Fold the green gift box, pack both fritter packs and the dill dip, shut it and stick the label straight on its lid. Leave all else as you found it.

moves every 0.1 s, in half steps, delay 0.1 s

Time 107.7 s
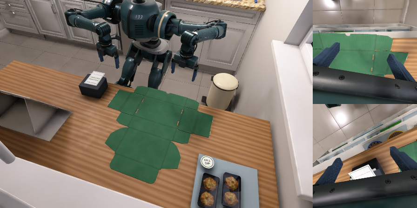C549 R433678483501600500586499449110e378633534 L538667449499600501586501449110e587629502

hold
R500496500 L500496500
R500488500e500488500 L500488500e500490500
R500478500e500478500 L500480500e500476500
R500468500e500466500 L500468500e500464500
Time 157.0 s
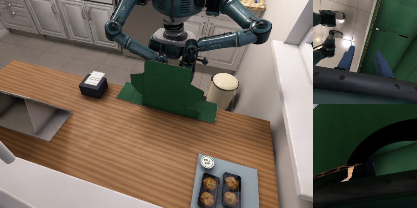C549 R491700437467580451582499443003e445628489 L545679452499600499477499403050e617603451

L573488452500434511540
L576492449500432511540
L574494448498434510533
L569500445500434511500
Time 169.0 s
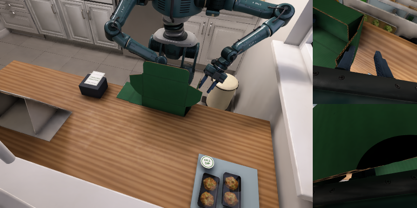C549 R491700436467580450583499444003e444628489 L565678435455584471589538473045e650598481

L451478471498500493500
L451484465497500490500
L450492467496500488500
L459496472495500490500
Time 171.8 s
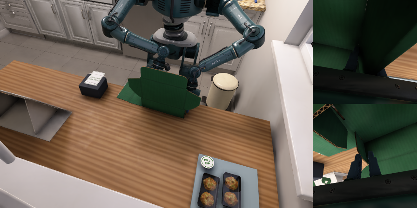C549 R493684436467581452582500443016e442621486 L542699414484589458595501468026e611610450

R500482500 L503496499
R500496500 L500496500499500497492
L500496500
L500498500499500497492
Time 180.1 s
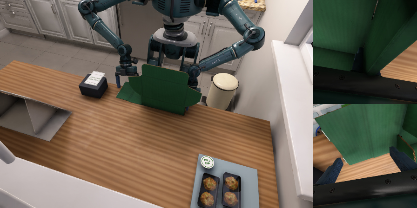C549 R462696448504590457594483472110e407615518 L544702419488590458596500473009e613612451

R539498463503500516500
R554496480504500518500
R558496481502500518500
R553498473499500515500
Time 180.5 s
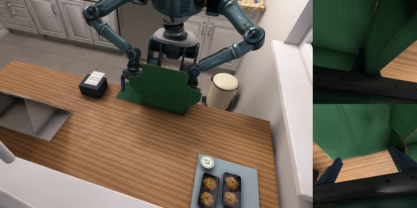C549 R471696441493591460596495472110e417616505 L544702419488590458596500473009e613612451

R546500468497498509500
R537500469494498504500
R526500469495500502500
R517502472
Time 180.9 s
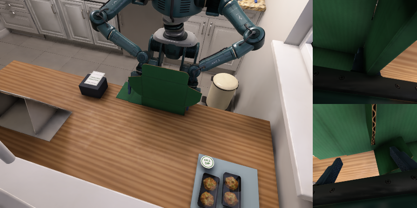C549 R480695434488589457596500472110e427618496 L544702419488590458596500473009e613612451

R506502485501500498500
R496500505505500498500
R480498527510500497500
R466496545512500496500
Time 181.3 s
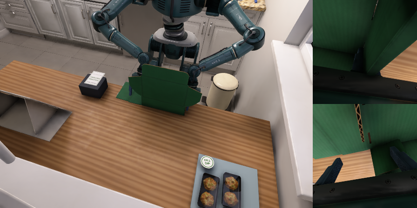C549 R481696433488590459596500472110e429618494 L544702419488590458596500473009e613612451

R447498551512500496500
R435498551510500497460
R436500558507500494460
R446502565500500489460e438482571
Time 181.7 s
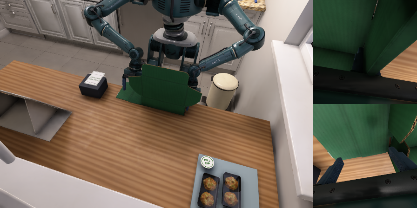C549 R469695444491594466596499472100e419615502 L544702419488590458596500473009e613612451

R459504577495502485460
R469504584492502482460
R480508589490502481467
R487512587488502481500
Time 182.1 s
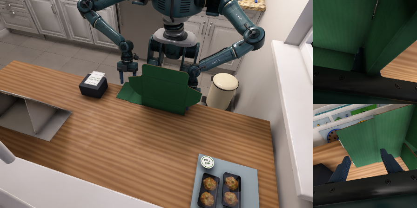C549 R460696461501592461595487472064e406613519 L544702419488590458596500473009e613612451

R499516585488502481500
R504518580490500481500
R508514565493500485500
R507510545495502490500
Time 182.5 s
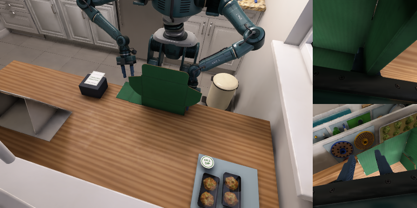C549 R460699479513588454592472473045e399614540 L544702419488590458596500473009e613612451

R502506522
R500502506
hold
hold
R500516496499500497500e506524519
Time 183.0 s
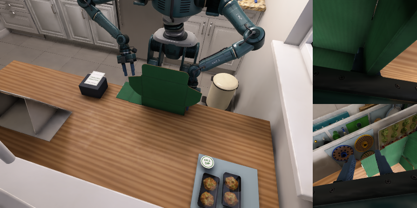C549 R460700483515587452591469473045e399614546 L544702419488590458596500473009e613612451

R499532491495500496500e511548538
R495542492494500493500e518556549
R493544489494500493500e521556546
R491548488494502493500e522550538
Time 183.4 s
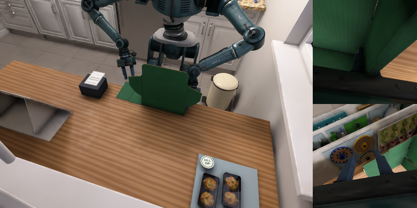C549 R459707481519584450590465474045e401622553 L544702419488590458596500473009e613612451

R491550484492502493500e520542520
R487548476494502493500e519536507
R488536468e515530493
R490516464498500499500e511520487
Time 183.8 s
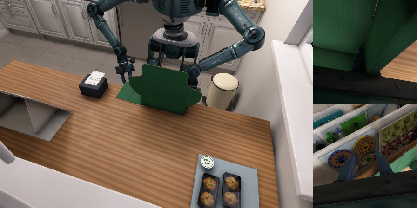C549 R457717478522581446588460474045e405632557 L544702419488590458596500473009e613612451

R492494469e502506488
R495474479500500500500
R500458489
R503448492
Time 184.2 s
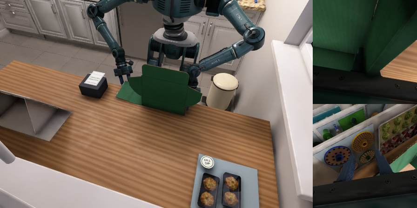C549 R456715472522581446588459475045e406633555 L544702419488590458597500474009e613612451

R509442493
R516442491
R522440491 L499510504496504500500
R526440488
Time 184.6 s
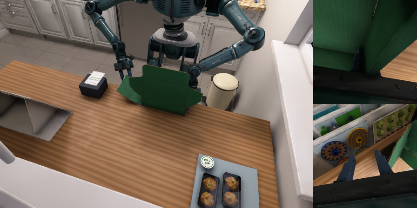C549 R458703471522581446588459475045e404629555 L544702419488590458597501475009e613612451

R533438485503500499500
R540440485
R549444484505498498500 L499510504
R551448483507496498500
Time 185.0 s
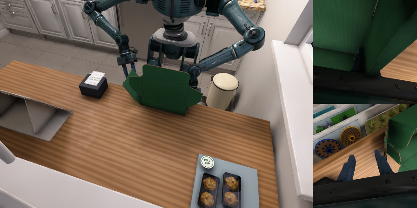C549 R466690468522582447588459474045e403628552 L544702419488590458597501474009e613612451

R551452483506496500500
R549458482504498501500
R547462477503500503500
R541466470504500506500e522510429
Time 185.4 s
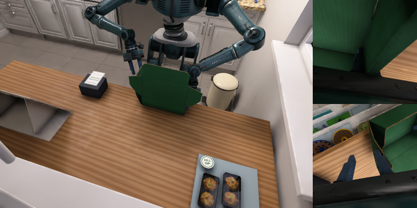C549 R476680465523584451588461474045e406632542 L544702419487590458596501473009e613612451

R532472459504498508500e523502425
R523478449504500508500
R523486444503500510500
R522492446501500513500
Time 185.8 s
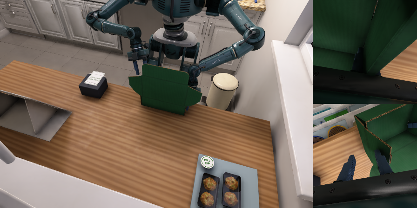C549 R483674456519587454590466473045e411634527 L544702419488590458596501473009e613612451

R518498458502500511500
R514500469503500510500
hold
R502502494
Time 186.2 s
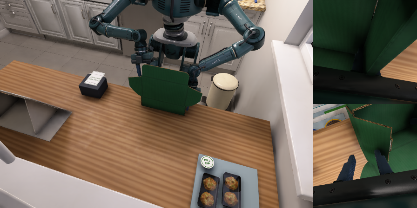C549 R487674448512589456593474473044e418635515 L544702419488590458597500474009e613612451

hold
hold
R504508489499500502500
R509516480500500506500
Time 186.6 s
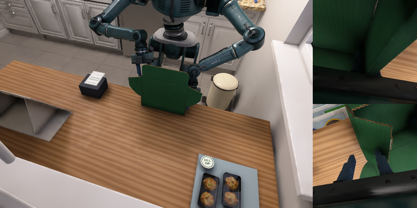C549 R487674447512589456593474473045e419635515 L544702419488590458597500474009e613612451

R514526469500500511500
R514534462500500513500
R509542463500500513500
R505546468501500513500
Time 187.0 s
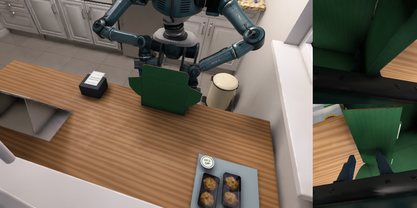C549 R490679441505590456595481474045e424636509 L544702419488590458597500474009e613612451

R501554473501500515500
R499558478501500515500
R498564482501500515500
R497562484501500515500
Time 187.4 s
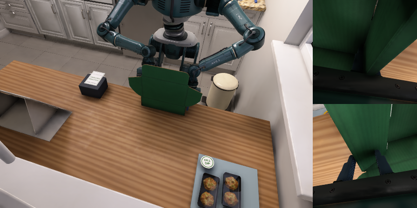C549 R490690436496590457596492474045e431638505 L544702419488590458597500474009e613612451

R498554489500502513500
R496538492501502509492
R492518497500500504500
R493508502500498500492
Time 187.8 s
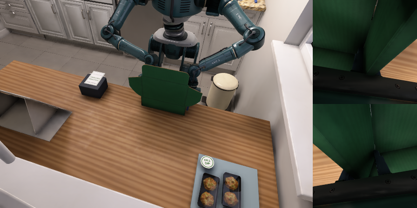C549 R489699434488590457596500473037e436641503 L544702419489590458597500474009e613612451

R488504504
R486502503500500500492
R487498501
R489496500501500503492
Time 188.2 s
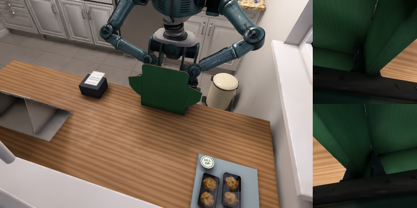C549 R487700435489589457596499474027e434641504 L544702419488590458596501473009e613612451

R489494500501500503500
R492494499501500503492
R494494498
R496494499499498502492
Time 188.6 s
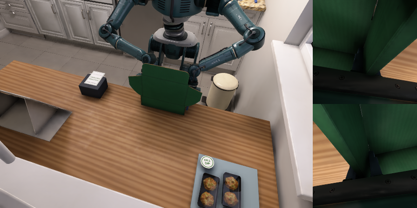C549 R486699435489590457596499473018e433640504 L544702419487590458596501473009e613612451

hold
R501498498499500502494
hold
R503498497499498502496
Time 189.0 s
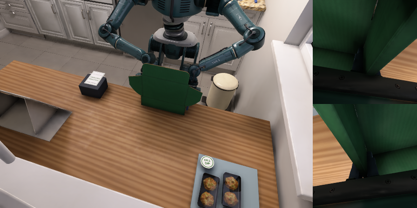C549 R485699435488590457596500473010e433640504 L544702419488590458597501474009e613612451

hold
R504504500
R504510500500498500508
R504514500
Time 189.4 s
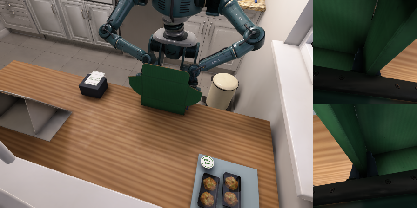C549 R485699435488590457596500473010e433640504 L544702419488590457597501474009e613612451

R504516500
R504522500
R504526501501498498508
R504530501
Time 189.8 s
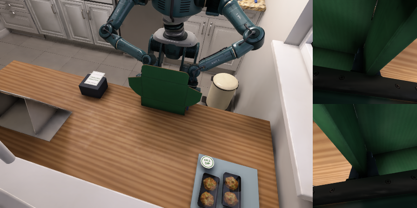C549 R485700435487589456596501473010e434640504 L544702419488590459597501474009e613612451

R506530502
R506528502
R506532502
R506534502
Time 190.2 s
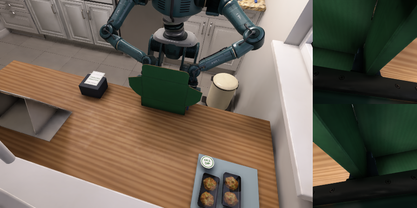C549 R485702435487589457596501473010e434641504 L544702420489590459597500474009e613612451

R504538501
R504542501
R504542501
hold
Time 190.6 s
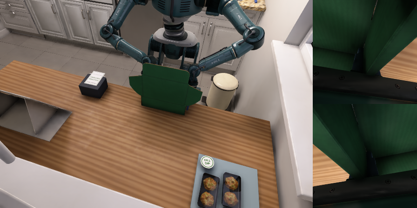C549 R485703435488590458596501473010e435641504 L544702420489590459597500474009e613612451

hold
hold
hold
R504532501496498499507 L501504498493504502507
R503520503 L502498501
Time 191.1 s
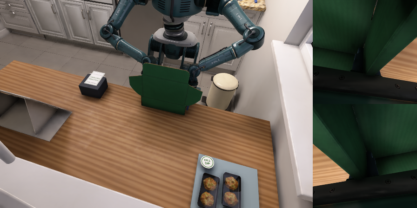C549 R485703435488590458596501473010e435641504 L544702420489590459597500474009e613612451

R504504506 L505490504
R506486507498498499500 L509478505494502500500e514486503
R517466495497492501500 L521466508497496501500e523478506
R526452482499486502500 L533458508501490503500e536470511
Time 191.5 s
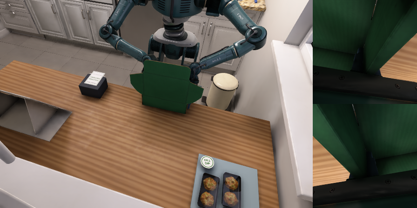C549 R487700435489590457597500474010e434641504 L546699421489589456597500475010e615612452

R537450475500482500500 L546454508502486501500
R541450470500480500500 L550452510500484500500
R543450469498480499500 L550450510500484500500
R541452468498480499500 L548452509500484500500
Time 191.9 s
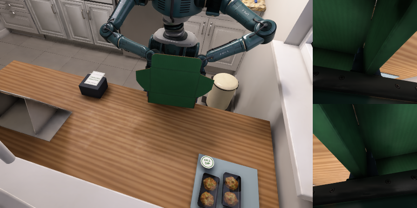C549 R495690430494590456599500487009e437636499 L555689423494589455599501487010e623606455

R535460474500484500500 L540460506502486501500
R524470481500488500500 L530472505502490501500
R512484490 L516486504
R502496494498496499500
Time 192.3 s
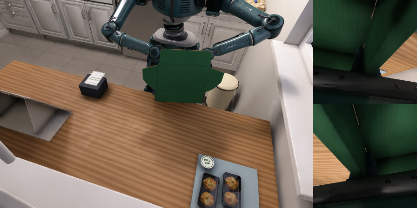C549 R502682425498590456600500497009e441632493 L563681424498589454600501497010e631602460

hold
hold
B500500499
B503501492
B508504479
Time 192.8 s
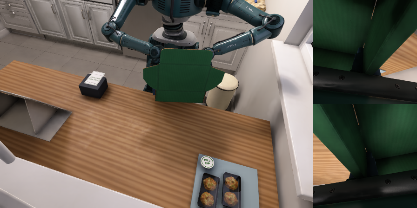C549 R502681425499590456600500497009e441631492 L563681424499589454600500497010e631602460

R496502499 B514507464
L501504498 B519509450
B523511439
B526512432
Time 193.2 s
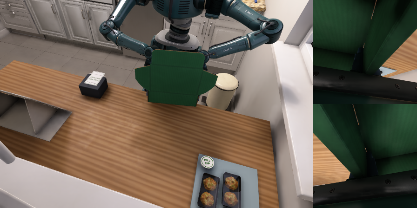C549 R491681423494590456599500488009e437631496 L552681416494589454599500488010e623602445

B528513427
B528513426
B527512429
B524511436
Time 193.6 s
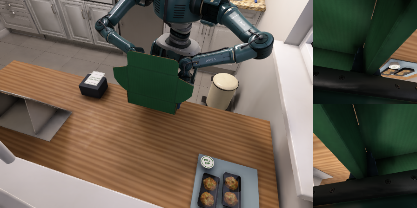C549 R467682421485590458594500467009e429631504 L525681402485589457594500467010e601602416

B521510445
B516508458
B510505472
B504502487
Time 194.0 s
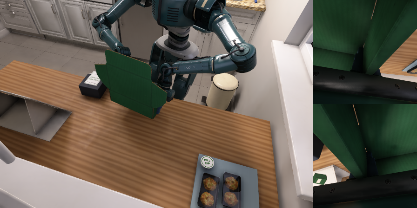C549 R448682424479590461588500452009e424631512 L502681395478589460588500452010e579602396

hold
hold
hold
hold
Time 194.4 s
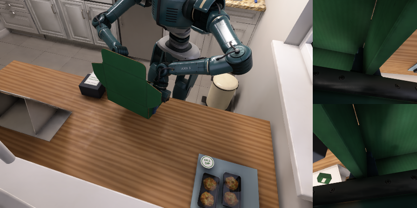C549 R445681425478590461587500450009e424631513 L499681395477589460587500450010e576602394

R500500500500500500500 L500500500500500500500
R500506500e500508500 L500506500e500508500
R500522500e500522500 L500522500e500522500
R500540500e500538500 L500540500e498538499
